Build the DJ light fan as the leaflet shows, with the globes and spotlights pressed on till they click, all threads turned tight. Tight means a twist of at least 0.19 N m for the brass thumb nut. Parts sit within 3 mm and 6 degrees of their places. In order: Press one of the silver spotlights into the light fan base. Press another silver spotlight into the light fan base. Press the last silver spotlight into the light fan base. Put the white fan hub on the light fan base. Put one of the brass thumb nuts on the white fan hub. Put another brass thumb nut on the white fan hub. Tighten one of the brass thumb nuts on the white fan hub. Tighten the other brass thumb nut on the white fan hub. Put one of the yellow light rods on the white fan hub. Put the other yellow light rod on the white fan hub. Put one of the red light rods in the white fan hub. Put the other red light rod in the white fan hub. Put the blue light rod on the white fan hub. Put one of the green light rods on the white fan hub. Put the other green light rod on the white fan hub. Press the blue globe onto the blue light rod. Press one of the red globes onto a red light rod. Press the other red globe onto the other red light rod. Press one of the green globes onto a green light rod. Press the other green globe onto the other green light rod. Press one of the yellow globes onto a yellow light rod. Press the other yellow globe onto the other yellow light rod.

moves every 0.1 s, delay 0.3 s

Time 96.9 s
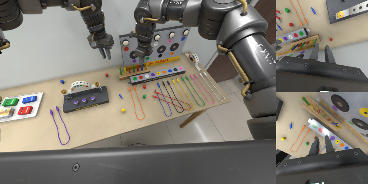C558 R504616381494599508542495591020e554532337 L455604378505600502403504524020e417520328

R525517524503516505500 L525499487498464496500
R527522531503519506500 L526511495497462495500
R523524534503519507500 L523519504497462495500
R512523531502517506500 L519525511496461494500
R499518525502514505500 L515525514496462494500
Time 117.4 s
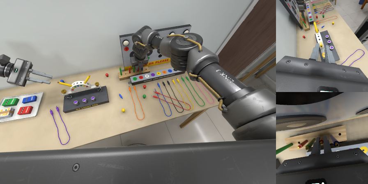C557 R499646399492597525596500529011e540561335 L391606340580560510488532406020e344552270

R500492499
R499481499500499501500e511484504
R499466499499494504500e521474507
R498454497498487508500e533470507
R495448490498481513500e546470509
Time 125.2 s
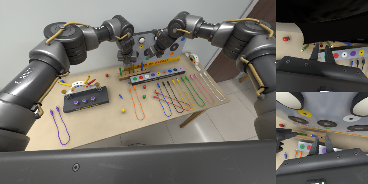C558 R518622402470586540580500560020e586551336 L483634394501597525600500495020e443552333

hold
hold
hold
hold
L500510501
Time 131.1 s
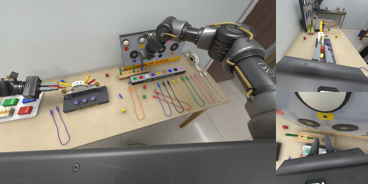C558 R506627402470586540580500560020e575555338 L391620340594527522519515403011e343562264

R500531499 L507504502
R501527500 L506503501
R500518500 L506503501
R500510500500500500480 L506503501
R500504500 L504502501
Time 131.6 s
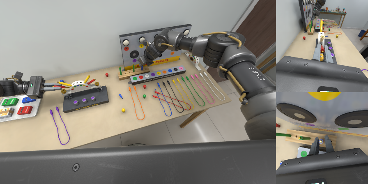C558 R505642402470587540580500560020e573564337 L394622341594526522519515403011e344564265

hold
hold
hold
L500500500
hold
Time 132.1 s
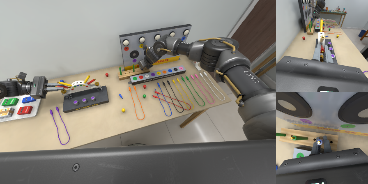C558 R505646402470586540580500560011e572566337 L396623342594526522519515403011e344565266

hold
R500491500 L505503501
R500479499 L509505502
R500463499499496500500 L508504502
R498452496499491499500e507465503 L505502501500500500510
R495446490499488498500e505460503 L502500500501500500509
R491448483499487498500e505462501
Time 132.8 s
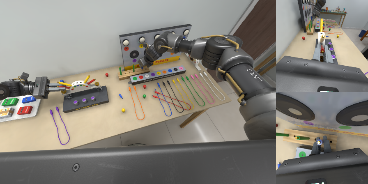C558 R505638401469587539579500561011e574561337 L399625343594526522519515403011e344566267

R483456474498487499500 L500500500500500500500
R475464467498486499500 L498499500
R466478462499486499500 L492495498
R460491460499486500500 L485491495
R457502463499486500500 L474485492500500501500
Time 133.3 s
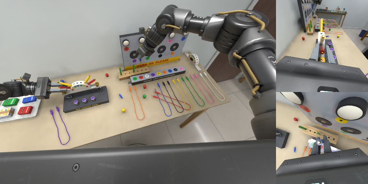C558 R498613391463588530563500578011e575544338 L399625343594526523519515403020e344566267

R458508467500487500500 L466480490499501503500
R467509476500490500500 L467479489498502507500
R478507484500493501500e485502500 L475479493498502509500e498484500
R490504492 L489480502498502509500e500479506
L502481510497502507500e501478512
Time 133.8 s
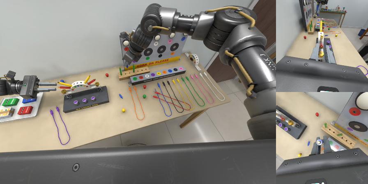C558 R477614372458589520542500591011e565544339 L384616338592533521517515403020e343558264

R501500501500500500500 L508484515
L510492513499501502500
R499500500 L506496508
L502498503
hold
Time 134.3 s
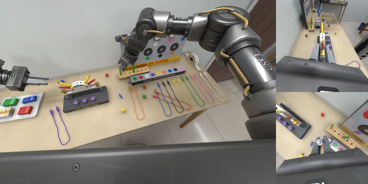C558 R475615371457588519540500592011e562544339 L384609343589541518514513402020e343551268

hold
R502499500 L502500500
hold
R500500500 L500500500 B501500503
B505500515
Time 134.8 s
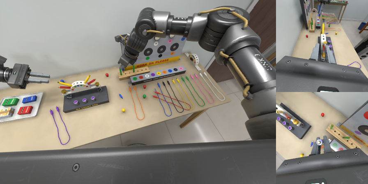C558 R475615371457588519540500592011e562544339 L385608344589541518514513402020e343551269

B512500533
R498500501 L497501499 B518501550
R496501501 B522501561
B524501566
R499500500500499500500 B525502566
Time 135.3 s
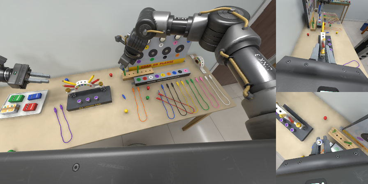C557 R474614371457588519540500592011e561544340 L385608344589541518513514402020e342551269

B523501563
R501499499500500500500 B520501554
R501499499 B515501540
R502499499 B509500525
L502499500
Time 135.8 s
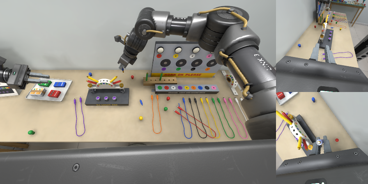C558 R474615371457589518540500592011e562544339 L385608343589541518514513402020e343551268

R504499499 L504498500
hold
hold
hold
hold
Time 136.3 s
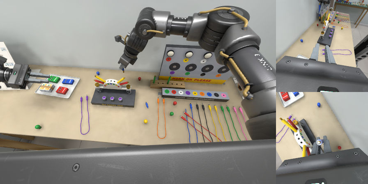C557 R475615371457588519540500592011e562544339 L385608344589541518514514402020e343551269

hold
hold
R498491496500497500500
R493483490500494500500
R484479478500490501500
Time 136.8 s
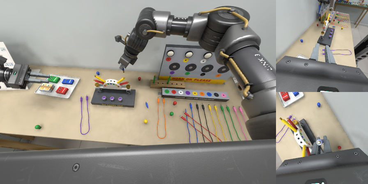C558 R475615371457588519540500592011e562544339 L385608344589541518514513402020e343551269

R476480467500486502500
R472483461501484502500
R473490462501485502500
R480500472500488502500
R488507483500492501500
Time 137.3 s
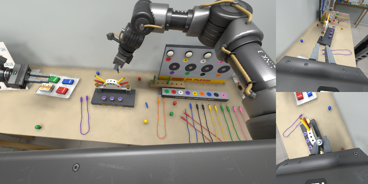C558 R466605359453587510521500598011e558539339 L385608344589541518514513402020e343551269

R495506494
R499502498500499500500
hold
hold
hold
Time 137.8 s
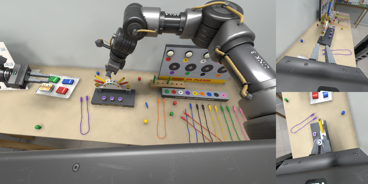C558 R459606350450587505508499600011e554541338 L385608344589541518514513402020e343551268

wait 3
R500501501
R499502502
R498503502
R498504502
R499506501e499501500
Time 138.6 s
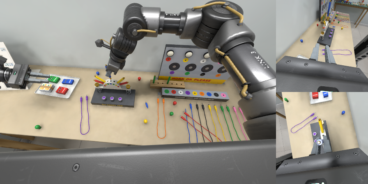C558 R459607350450587505508499600011e554541339 L385608344589541518514513402020e343551269

R500507500500500501500e500503500
R500507500e500503500
R501508500e500504500
R501507500e500504500
R501506500e500505500
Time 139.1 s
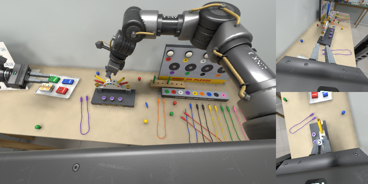C558 R459610351450586504508500600011e554542339 L385608344589541518514513402020e343551269

R500504501e499503500
Re499501500
hold
R501500500
hold
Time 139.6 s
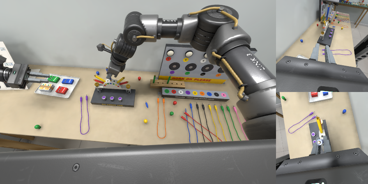C558 R459613351450586504508500600011e554544339 L385608344589541518514513402020e343551269

R501501500
R500505500
R500510500 L501498500
R500509500 L501491500500500501500
R500505500500500500510 L503481501499500502500
R501501500500500500509 L512471502499500503500
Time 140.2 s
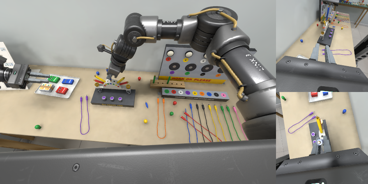C558 R459614351450586505508500600011e554545339 L385608344589541518514513402020e343551269

R501500500 L524466504499500504500
L536468506498500505500
R500498500 L545475508498500505500
R500491500 L551482510498500506500
R500481500 L553488510498500506500e507492518
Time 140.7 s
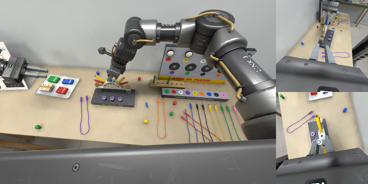C558 R459616351450586504508500600020e554546339 L392595345587546518513513402020e343546267

R500468500 L554492510498500505500
R501457499 L553495510498500505500
R501450499499502499500 L554498510498500505500
R503448499498505498500 L554500510498500505500
R512450499497509497500 L554502510498500505500
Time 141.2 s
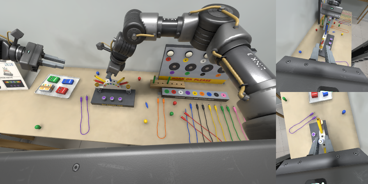C558 R459606351450586504508500600020e554538338 L419588350582556515512510401020e346543277

R524455499496512496500e512464493 L553503510498500506500e525493539
R537465499496512496500e524470494 L554505509498500506500e529492539
R546475499496513496500e533477494 L555506510499500506500e532493541
R552488499497513496500e540480493 L554508510499500505500e536496539
R554498499497513496500e543486493 L553510510498500505500e540496538
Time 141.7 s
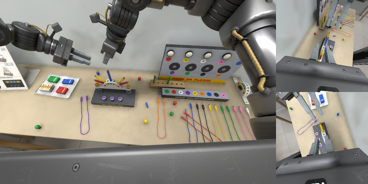C558 R468579351456589508525504597020e560520335 L451589356575565512511507401020e359540298

R554507498497512496500e543495494 L552512510498500506500
R553514498497512496500e541496492 L552513510498499506500
R551519498497513497500e539499491 L552514510499499506500
R549523498497513497500e537507493 L551516509499500505500
R547527498498513497500e533514495 L550517509498500505500
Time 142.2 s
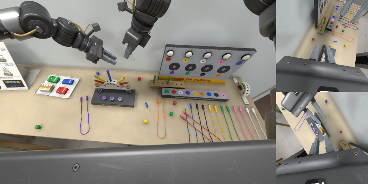C558 R493578350463592512545506589020e581514331 L477594361568572510510505401020e382538318

R545530499498513496500e531516495 L549520509498499506500
R544532499498513497500e530518494 L549523509499499506500
R543535499498513497500 L548526509499500506500
R541536499499513497500 L545529508498500505500
R539537499499514497500 L541534507498500505500
